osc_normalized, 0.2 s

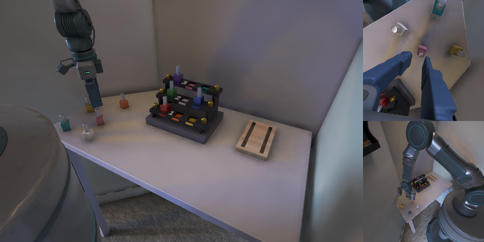R 466 191 97, 0 -1 -100, 70 71 -1, 28. Camera 7 -354 475, 73 35 -59, 42 -91 -1

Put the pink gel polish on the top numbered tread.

[-0.015, 0.032, -0.035, 0.002, 0.005, -0.008, 0.38]
